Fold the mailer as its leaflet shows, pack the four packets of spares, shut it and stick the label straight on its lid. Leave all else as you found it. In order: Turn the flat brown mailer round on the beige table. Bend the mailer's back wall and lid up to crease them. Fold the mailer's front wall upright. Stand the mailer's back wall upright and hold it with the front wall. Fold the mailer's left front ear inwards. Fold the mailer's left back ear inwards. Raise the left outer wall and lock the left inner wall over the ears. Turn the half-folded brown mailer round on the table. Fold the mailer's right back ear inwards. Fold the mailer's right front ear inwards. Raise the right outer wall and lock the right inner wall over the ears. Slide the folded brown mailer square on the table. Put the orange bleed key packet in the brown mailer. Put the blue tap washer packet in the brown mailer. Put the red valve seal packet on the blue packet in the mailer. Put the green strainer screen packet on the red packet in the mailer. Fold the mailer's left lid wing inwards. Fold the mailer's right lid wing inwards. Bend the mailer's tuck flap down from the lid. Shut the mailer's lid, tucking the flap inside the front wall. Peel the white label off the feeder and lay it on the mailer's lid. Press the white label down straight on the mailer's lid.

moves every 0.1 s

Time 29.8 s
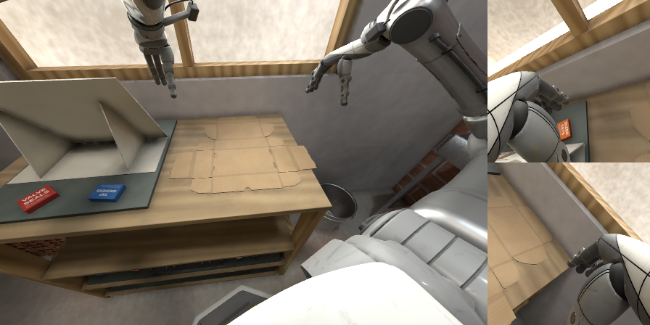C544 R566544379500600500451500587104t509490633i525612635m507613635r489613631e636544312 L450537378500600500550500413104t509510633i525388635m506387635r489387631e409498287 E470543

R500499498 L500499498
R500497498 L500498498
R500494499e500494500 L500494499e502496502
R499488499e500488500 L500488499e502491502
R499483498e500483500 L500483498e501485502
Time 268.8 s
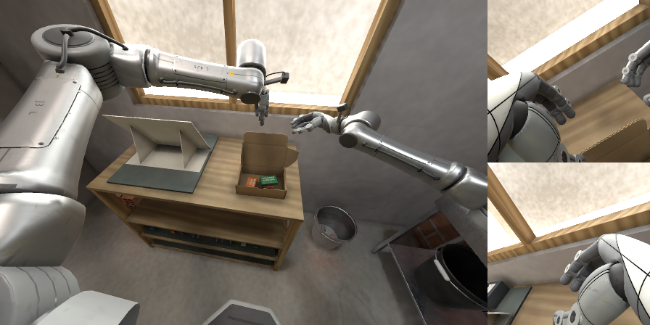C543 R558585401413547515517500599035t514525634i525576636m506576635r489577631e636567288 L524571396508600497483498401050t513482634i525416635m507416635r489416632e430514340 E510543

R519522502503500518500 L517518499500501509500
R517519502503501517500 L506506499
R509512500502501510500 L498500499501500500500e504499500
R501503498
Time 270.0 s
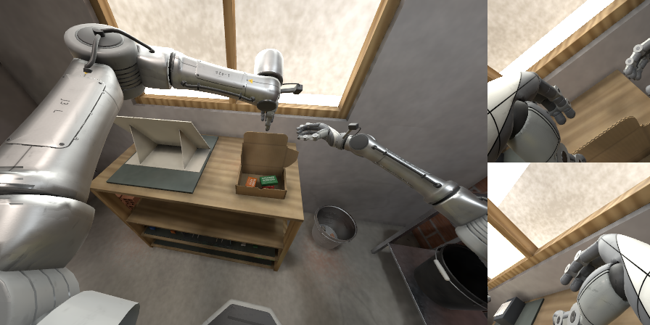C543 R565593402405526517517500598035t514525634i525576636m506576635r489577631e635578284 L528576396500600497483497402050t513482634i525416635m507416635r489416632e439514341 E510543

hold
hold
hold
R496510500500498500500 L499518497500499500500t500499500i500502500m500501500r500502500
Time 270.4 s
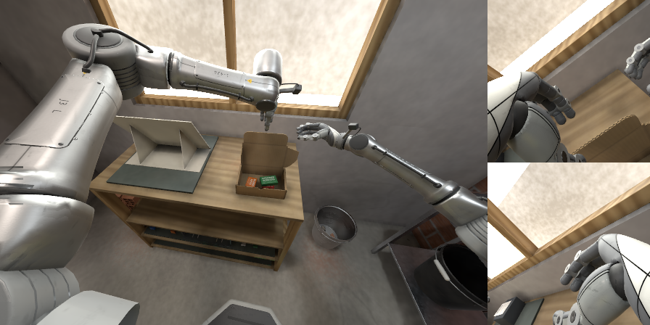C543 R565593402405526517517500598035t514525634i525576636m506576635r489577631e635578284 L528576396500600497483497402050t513482634i525416635m507416635r489416632e438514341 E510543

R494523502500496500500 L500537495500497500500t501495500i500506500m500505500r500506500
R491535502 L500546495500497500500t501492500i500509500m500508500r500509500
R491536502e481524505 L500543496501498500500t502490501i500510500m500510501r500510500e505524506
R493526499 L499539496t502490501i500505500m500510501r500506500
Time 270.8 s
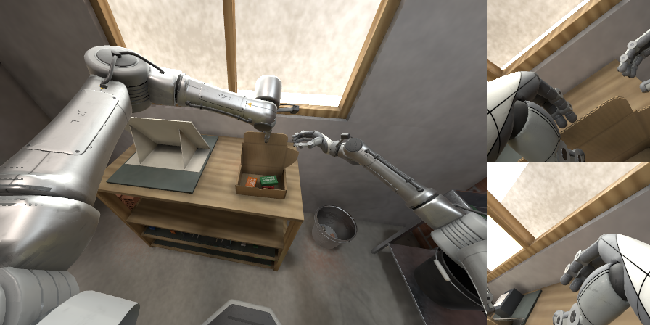C543 R563605403404526513514501599035t514525634i525576636m506576635r489577631e629588285 L528593394499600497486497401034t514475634i525425636m507424635r489425632e439523344 E510543

R495512498 L499535496t501497500i500506500m500504500r500506500
R497503498 L498522497t501497500m500504500r500503500
L498508499t500496499i500503499m500502499
Lt501488497i499505498m500504499
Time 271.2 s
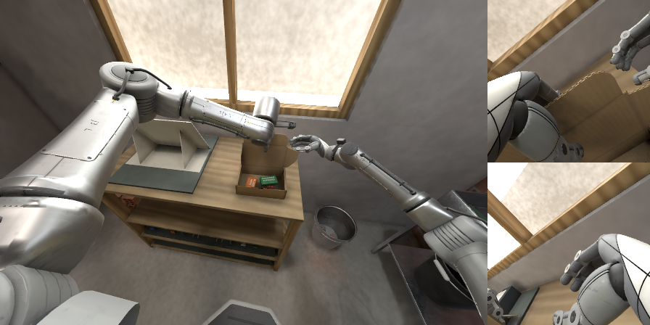C543 R562609403404526513514500599035t514525634i525576636m506576635r489577631e627591285 L528603393499600498486498401021t515468634i525431635m507431635r489430632e440529345 E510543

Lt500499500i501500500m500501500
Li500499501
hold
R498499499 Lm500499500
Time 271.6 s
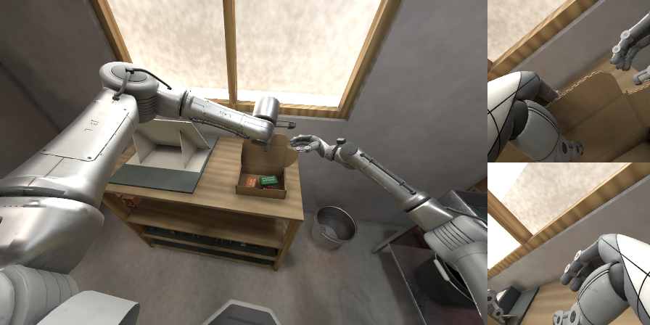C543 R562609403404526513514500599035t514525634i525576636m506576635r489577631e627590285 L528603394499600498486498401019t516467634i524431635m507432635r489430632e440529345 E510543

L500498499
hold
R498498499
hold
hold
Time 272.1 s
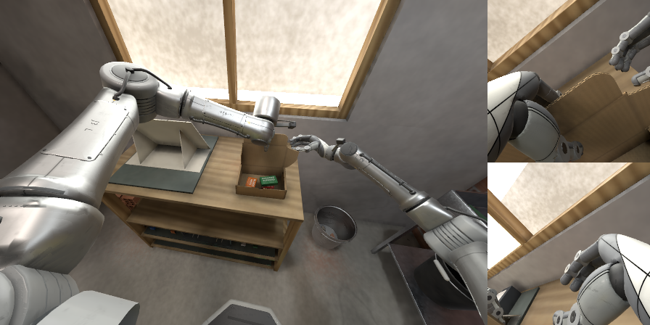C543 R561609403404526513514500599035t514525634i525576636m506576635r489577631e627590285 L528602394499600498486498401020t516467634i524431635m507431635r489430632e440529345 E510543

Lt501496500i500504500m500504500r500504500
Lt501495500i500505500m500505500r500506500
Lt501495500i500505500m500505500r500506500
Lt501496500i500505500m500505500r500506500
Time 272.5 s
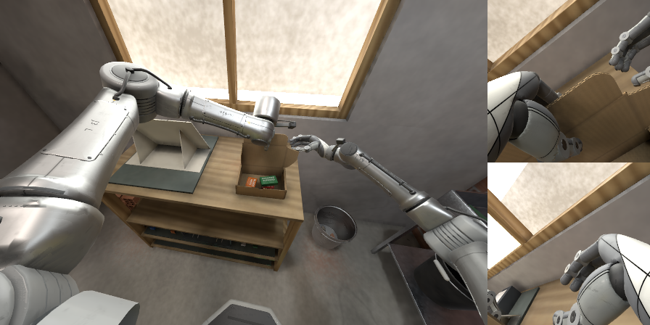C543 R561609403404526513514500599035t514525634i525576636m506576635r489577631e627590285 L528602394499600498486498401010t516462634i524436636m507436635r489437632e440529345 E510543

Lt501496500i500505500m500505500r500506500
Lt501496500i500506500m500505500r500506500
Lt501496500i500506500m500505500r500505499
Lt501496500m500505500
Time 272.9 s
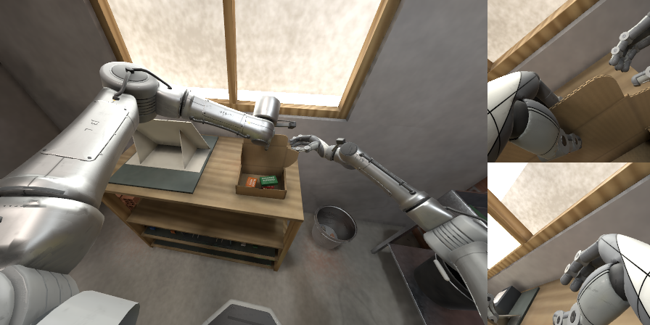C543 R561609403404526513514500599035t514525634i525576636m506576635r489577631e627590285 L528602394499600498486498401001t517459635i525443636m507442636r489443632e440529345 E510543

Lt501487495i499507497m500503498
Lt503474488i497513493m499505496r500503499
Lt505464481i496518490m499509494r500505498
Lt504466483
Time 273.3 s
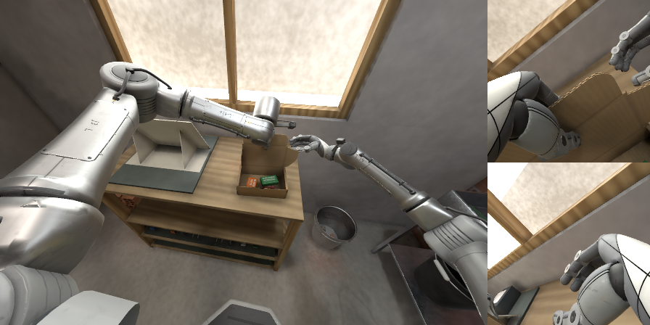C543 R561609403404526513514500599035t514525634i525576636m506576635r489577631e627590285 L528603394499600498486498401000t517456634i525443635m506443635r489443631e440529345 E510543

Lt504467483i496520490m499510495r500505498
Lt504467483i494519491
Lt504467483
Lt504467482i496520490
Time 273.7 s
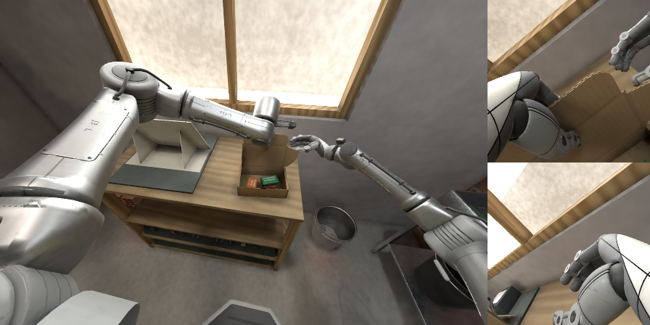C543 R561609403404526513514500599035t514525634i525576636m506576635r489577631e627590285 L528603394499600498486498401000t517456634i525443635m506443635r489444631e440529345 E510543

R500499497 L499500500t504467483
R501499494 L499502500t504467483
R502498486 L499503499499500500500t504467483
R503498476 L499505499t504467483m500509496
